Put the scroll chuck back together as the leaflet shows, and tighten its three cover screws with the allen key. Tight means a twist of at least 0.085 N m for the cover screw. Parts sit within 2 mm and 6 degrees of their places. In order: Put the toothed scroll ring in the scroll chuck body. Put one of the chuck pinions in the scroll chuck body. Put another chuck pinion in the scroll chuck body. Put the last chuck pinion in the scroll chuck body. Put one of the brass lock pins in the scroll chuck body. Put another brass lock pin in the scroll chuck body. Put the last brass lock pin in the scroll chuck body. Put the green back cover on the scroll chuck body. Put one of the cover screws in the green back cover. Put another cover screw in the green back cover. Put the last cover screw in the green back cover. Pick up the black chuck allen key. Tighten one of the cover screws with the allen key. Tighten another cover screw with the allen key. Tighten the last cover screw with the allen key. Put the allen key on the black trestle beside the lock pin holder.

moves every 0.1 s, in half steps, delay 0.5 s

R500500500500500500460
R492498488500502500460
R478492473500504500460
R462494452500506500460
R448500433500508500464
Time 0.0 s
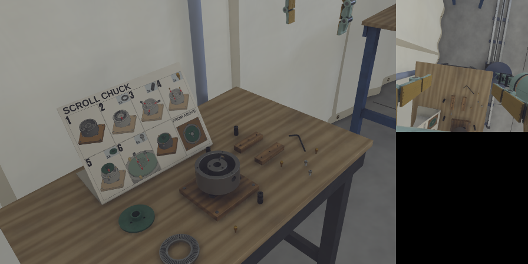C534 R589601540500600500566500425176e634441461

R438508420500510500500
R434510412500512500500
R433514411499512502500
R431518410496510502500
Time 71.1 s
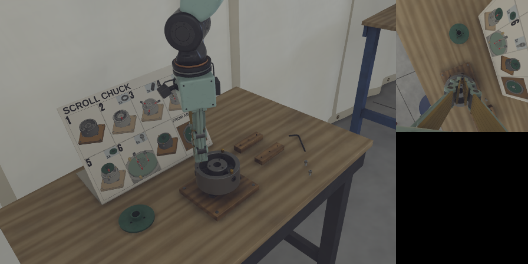C534 R493646444500600500480500598008e563468426

R485516496
R487516497
R491516498
R496512499
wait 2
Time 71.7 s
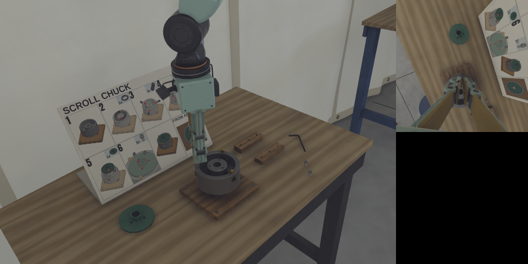C534 R491647443500600500480500598008e561470426

hold
R500504500
R500510500
R500512500
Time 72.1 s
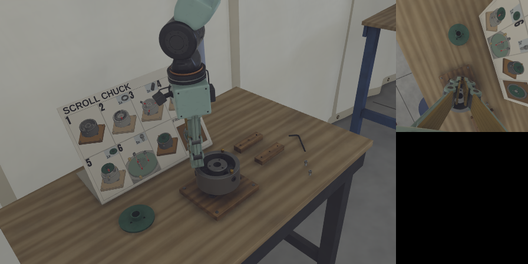C534 R490650443500600500480500598008e559471426

R500510500
R500506500
hold
hold
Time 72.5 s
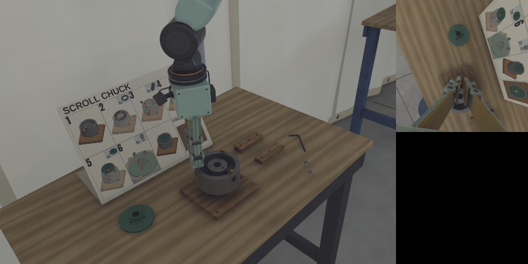C534 R490650443500600500480500598008e559472426

R500500500500500500514
R500500500500500500509
hold
hold
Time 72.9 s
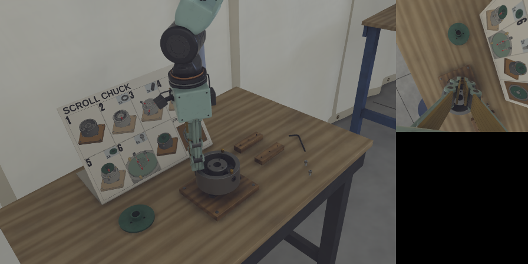C534 R490652443500600500480500598008e558473426

hold
hold
hold
hold
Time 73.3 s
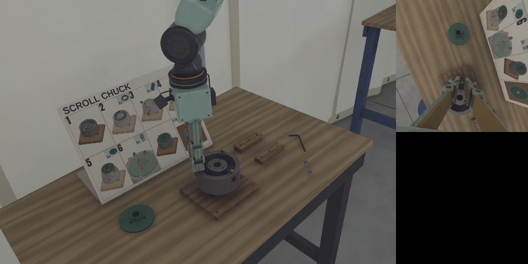C534 R490652443500600500480500598020e558473426

R492482497500496500500
R479468491500490500500
R450478476500482500500
R423506465500474497527
R404530457500466497500
R399536453500464500500
R398540455500464503500
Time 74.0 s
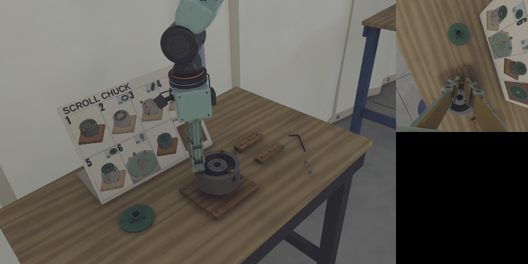C534 R489650443500600500478500598017e559471425

R398542455499464504500
R408544458499466504500
R420542462499470504500
R440540473498478506500
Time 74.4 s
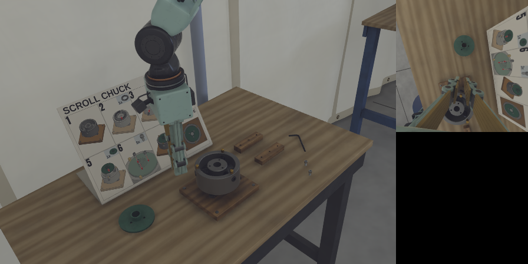C534 R473651436502600500459501591027e548481420

R460534483498484506500
R481520492499490507500
hold
R500502500
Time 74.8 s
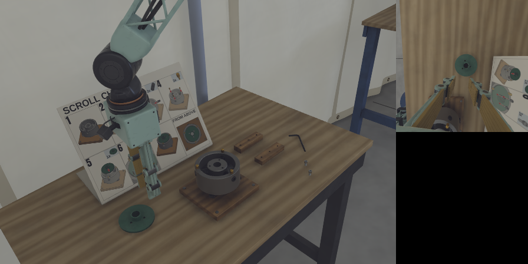C534 R454659427503600500438501579044e536496415

hold
hold
R500500500500500500500
hold
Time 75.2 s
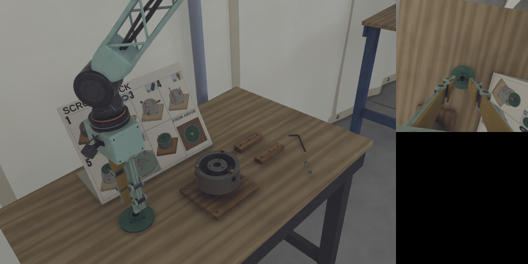C534 R446665423501600500430501572044e533501413

hold
hold
R500510500
R502522501
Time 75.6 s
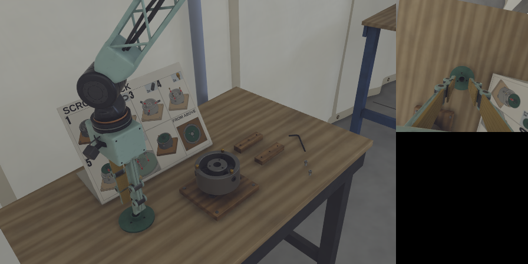C534 R446665423500600500430500572044e533501413

R502534501
R502536501
R500532500
R500526500
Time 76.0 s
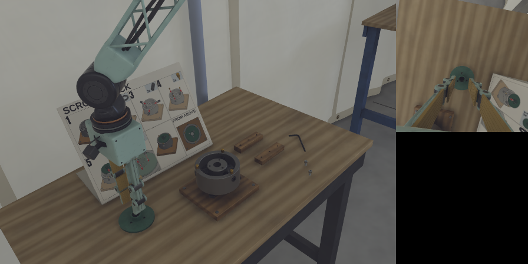C534 R446665423500600500430500572044e533501413

R500520500
R500516500500500500476
R500510500
R500504500
